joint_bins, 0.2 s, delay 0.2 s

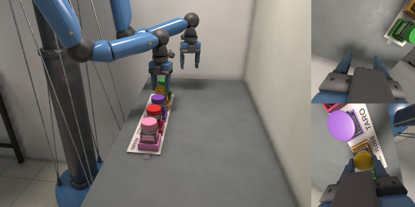R joints -55 14 84 0 -97 139, 336 145 107, 0 0 -100, -100 -9 0, 54. L joints 32 -2 110 0 -108 -86, 366 396 142, 0 0 -100, -81 -59 0, 66. Torso joints 804. Base. Camera 830 -733 541, -46 77 -45, 86 50 -2

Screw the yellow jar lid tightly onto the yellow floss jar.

128 128 128 128 128 128 178 128 128 128 128 128 128 178 128 128 128 128
